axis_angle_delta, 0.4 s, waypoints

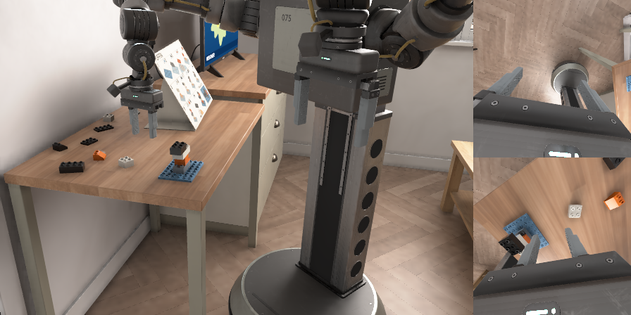R 469 -257 115, 0 0 -100, 41 -91 -1, 50. L 459 371 308, 0 0 -100, 0 -100 0, 110. Base. Camera 952 758 516, -58 -72 -40, -79 62 2

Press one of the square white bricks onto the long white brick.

right position: 4.0 -5.4 -6.1; rotation: -0.03 -0.02 -1.00 12.3
left position: 0.0 0.0 0.0
base: 0.0 0.0 0.0
